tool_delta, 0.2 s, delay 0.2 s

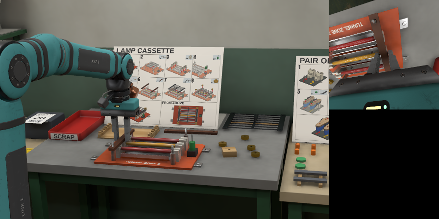R -156 543 1570, 0 100 0, -96 0 28, 25. Camera 598, -1 28 96, 100 4 0

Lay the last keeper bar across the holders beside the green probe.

R500500490500500502500
